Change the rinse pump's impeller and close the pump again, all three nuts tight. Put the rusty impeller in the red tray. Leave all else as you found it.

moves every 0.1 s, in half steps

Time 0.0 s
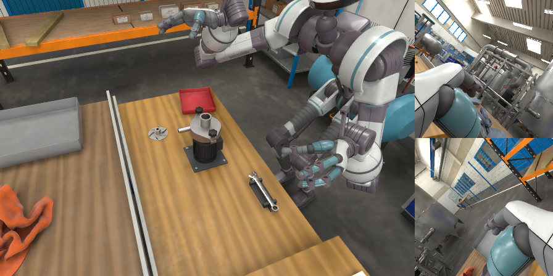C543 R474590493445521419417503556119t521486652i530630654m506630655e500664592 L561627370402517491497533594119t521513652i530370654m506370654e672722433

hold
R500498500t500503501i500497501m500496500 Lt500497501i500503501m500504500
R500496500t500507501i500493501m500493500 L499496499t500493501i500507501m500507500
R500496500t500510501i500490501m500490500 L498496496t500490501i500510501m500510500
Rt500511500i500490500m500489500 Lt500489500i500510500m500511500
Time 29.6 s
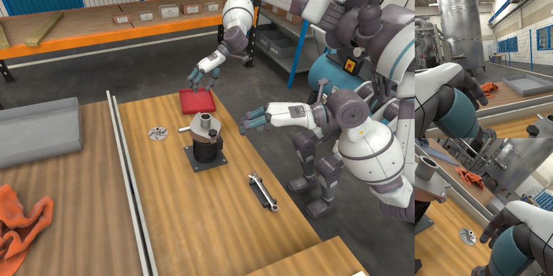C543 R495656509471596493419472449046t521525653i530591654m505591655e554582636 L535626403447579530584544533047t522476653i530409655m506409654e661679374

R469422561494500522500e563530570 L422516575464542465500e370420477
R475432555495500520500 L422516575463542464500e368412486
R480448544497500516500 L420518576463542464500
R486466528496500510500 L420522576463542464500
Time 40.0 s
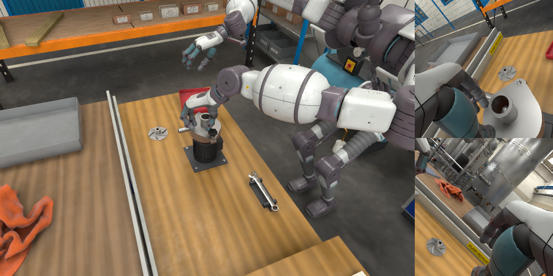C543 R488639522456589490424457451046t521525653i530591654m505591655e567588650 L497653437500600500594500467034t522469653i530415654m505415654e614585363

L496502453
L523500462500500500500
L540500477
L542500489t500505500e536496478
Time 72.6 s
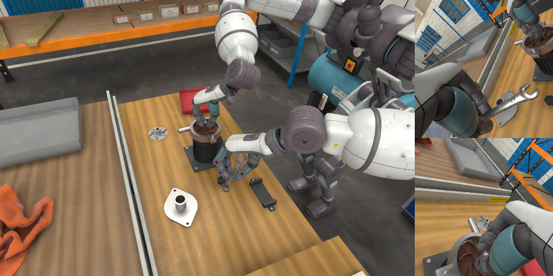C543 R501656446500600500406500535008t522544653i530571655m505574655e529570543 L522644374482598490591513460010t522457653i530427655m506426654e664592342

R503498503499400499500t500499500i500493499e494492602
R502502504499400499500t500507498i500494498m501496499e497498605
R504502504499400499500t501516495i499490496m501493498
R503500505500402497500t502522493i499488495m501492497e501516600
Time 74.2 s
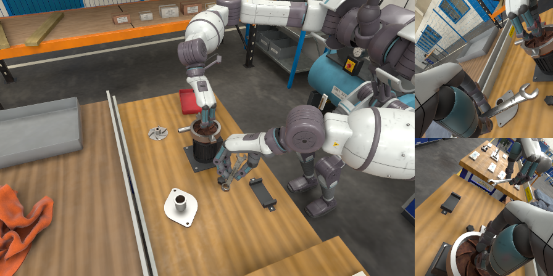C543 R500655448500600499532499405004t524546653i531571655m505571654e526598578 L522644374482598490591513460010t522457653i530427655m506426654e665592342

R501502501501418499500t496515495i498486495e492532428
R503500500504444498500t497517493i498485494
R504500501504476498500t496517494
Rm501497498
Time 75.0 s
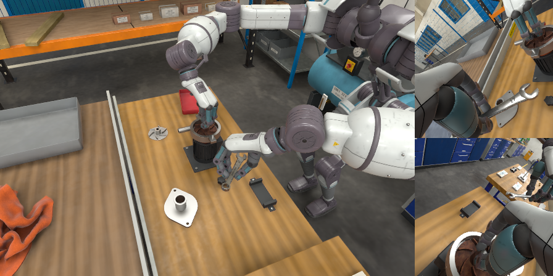C543 R500655447500600500554499416006t526543654i531571655m505568654e525602568 L522644375482598490591513460010t522457653i530427655m506426654e664592342

R494498462501538501500t500500499
R496500459501542501500i500502500m500502500e500478500
R507502466500542500500t498508498i500502500m500502500e500474508
R516498474499542501500t501510497i500504500m500504500e501472514
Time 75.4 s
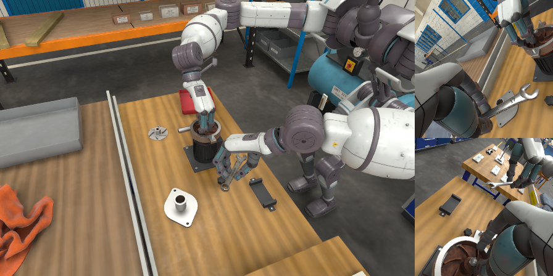C543 R499655440501600501528500404015t518537654i531574655m505570654e525599568 L521644374482598490591513460010t521457653i530427655m506426654e664591342

R522498488499542501500t505506498i500507500m500508501e503470524
R523496502499542501500i500505500e505466534
R520496510499542501500t511504499e506464538
R518496519500542500500t516502500i499500500m501502500e508460539
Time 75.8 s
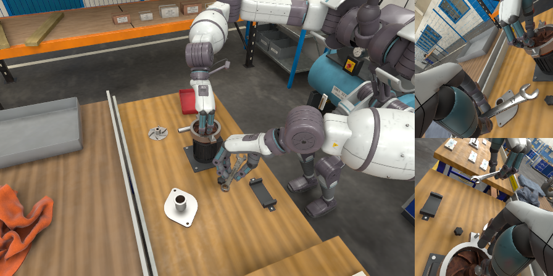C543 R501654440500600500500500400012t512546650i531579655m505578655e525592574 L521644374482598490591513460010t521457653i530427655m506426654e665591342

R511500523500542500500t517496502
R499502528500544500500t515488504
R479504527499544501500t506487503i500499499
R470500519499542501500t500491502e505472512
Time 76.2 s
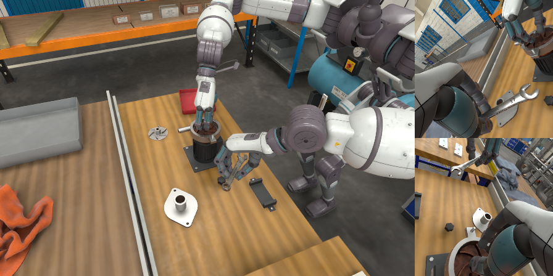C543 R500655445500600500470500405021t531537653i530578655m506578654e527586580 L522643374482598490591513460010t521457653i530427655m506426654e665591342

R469500507500542500500t496495501e504470501
R473498497501542501500t494498501
R478496488500540503500t493501500
R484502485500540503500t494505499
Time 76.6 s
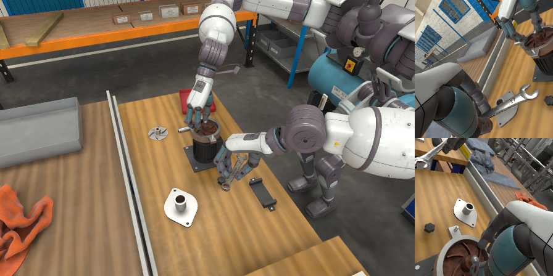C543 R495655445501600500444500417029t523528655i530578654m506578654e527581578 L522644374482598490591513460010t521457653i530427655m506426654e664591342

R488500481499540501500t495508498
R497500479499540501500t498510498e498482463
R510500482500540503500t502510499
R519498488500540503500t506509499
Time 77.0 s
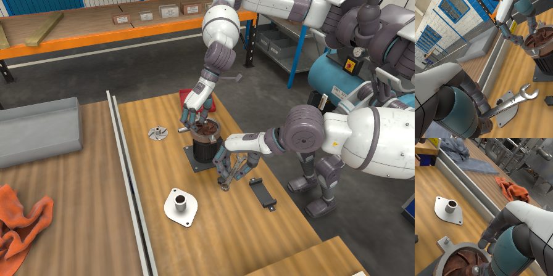C543 R494655442500600500422500437022t510536652i530578654m506578654e527579572 L521644374482598490591513460010t521457653i530427655m506426654e664591342

R525498496499540501500t511508500
R527498503500542500500t514504501e500488470
R525502511501542501500t514495503e500488476
R521502519501540501500t514487504e500490482
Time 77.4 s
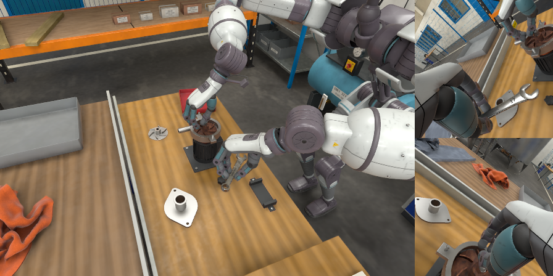C543 R497654443500600499407499462003t524554649i530578654m506578654e527577568 L522644374482598490591513460010t521457653i530427655m506426654e664592342

R511504526501540501500t508482505e501490487
R502506531501540499500t503476506e501492487
R495506530501540499500t496472507
R486508525503538500500t490471507
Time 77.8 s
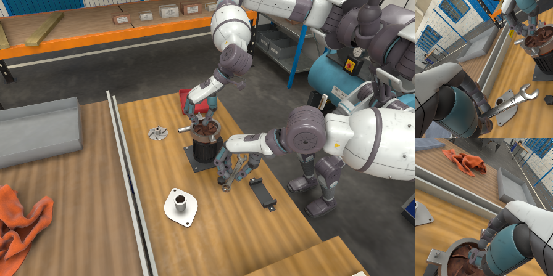C543 R497653447500600498401500487010t540548650i530578654m506578654e527575565 L522644374482598490591513460010t521457653i530427655m506426654e665592342

R481510515504524501500t485472505
R482512508t481475504
R486514501t479479503
R493514493t476484502
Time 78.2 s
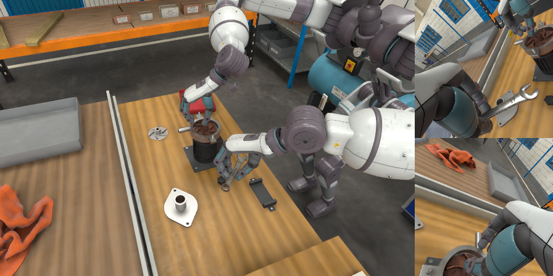C543 R492653447500600498400500499028t537530654i530578654m506578654e527576561 L522644374482598490591513460010t521457653i530427655m506426654e665592342

R501516490t475488500
R509516490t475492499e500498482
R517516493t477494499
R523514499t477495498
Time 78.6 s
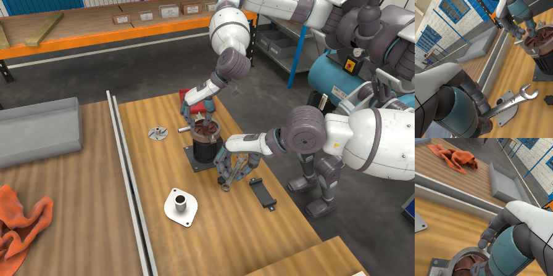C543 R494653443500600499400500499029t522529654i530578654m506578654e527575557 L522644374482598490591513460010t521457653i530427655m506426654e664592342

R523512507t480496498
R522508514t484500498
R525504517t494506499
R529502513t508509500
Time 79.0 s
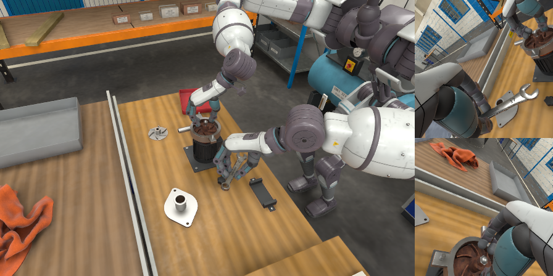C543 R499655446499600500400499498030t505528653i530578654m506578654e527576559 L522644375482598490591513460010t521457653i530427655m506426654e664592342

R520502507t514510501
Rt514508500
hold
Rt504502500 L500500500
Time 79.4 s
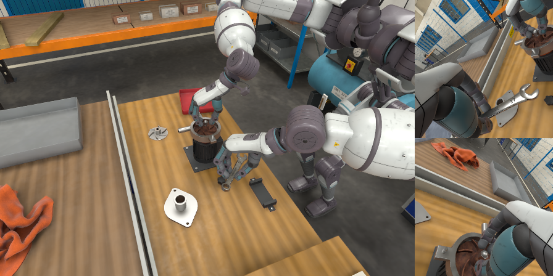C543 R501655446499600500400499497021t520537653i530578654m506578654e527576560 L522644374482598490591513460010t521457653i530427655m506426654e665592342

hold
hold
R504500498
hold
hold
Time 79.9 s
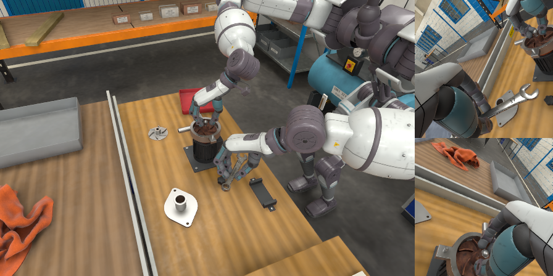C543 R501655446500600500400500497020t521537653i530578654m506578654e527576559 L522644374482598490591513460010t521457653i530427655m506426654e665592342

R500498500
hold
hold
R491498519500516500500e501492501
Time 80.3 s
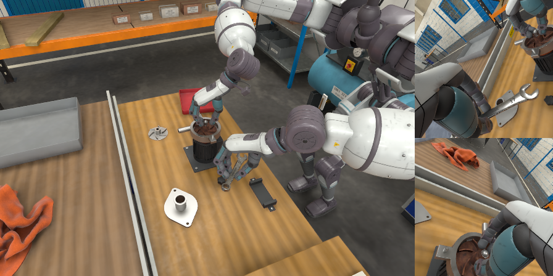C543 R501655446500600500400500497020t521537653i530578654m506578654e527576559 L522644374482598490591513460010t521457653i530427655m506426654e665592342

R482494535500532500500e501492501
R473494527500540500500e501496487
R471500511500540500500e500502470
R473502500500540500500e501502457
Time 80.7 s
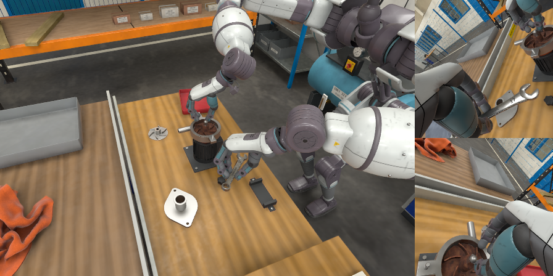C543 R496654451500600500403500523022t520536653i530578654m506578654e527575557 L522644374482598490591513460010t521457653i530427655m506426654e665591342

R479500497500540500500
R485500492501540501500t504504499
R489500485501540501500t507503500
R500502479501534501500t508501500
